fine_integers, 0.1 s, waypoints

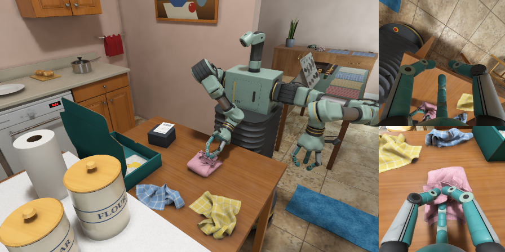R 480 20 56, 82 -6 -57, -35 -84 -41, 9, tips 0 -12 148, 12 1 148, -11 7 144. L 372 400 120, 0 0 -100, 51 86 0, 30, tips 0 23 146, 20 -12 146, -20 -12 147. Base. Camera 1215 463 710, -69 -53 -50, -61 80 -1
47986,1963,5633,-25014,7746,-13308,856,0,-1182,14799,1173,113,14783,-1113,717,14448,37237,40037,12021,8253,30281,12,3016,0,2321,14621,1979,-1159,14642,-1996,-1163,14660,0,0,0

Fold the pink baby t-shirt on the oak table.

47995,1910,5675,-24994,7740,-13337,3800,0,-2732,14561,2334,1717,14530,-2385,1354,14781,37252,40021,11995,8148,30363,57,2989,0,2331,14620,1903,-1111,14717,-1969,-1103,14674,6,1,-4
